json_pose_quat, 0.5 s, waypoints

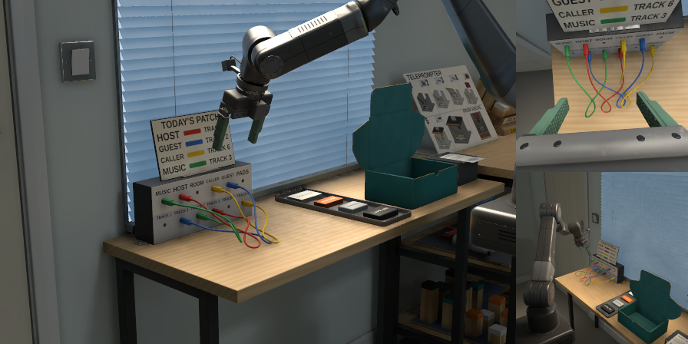R 573 437 247, 38 3 -93, 7 -100 0, 100. Base. Camera -649 1479 552, 72 -65 -23, -67 -74 -1
{"arm": {"position": [0.573, 0.437, 0.247], "rotation": [0.006, -0.981, -0.034, -0.192], "gripper": 0.100}, "base": [0.000, 0.000, 0.000]}

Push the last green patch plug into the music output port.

{"done": true}
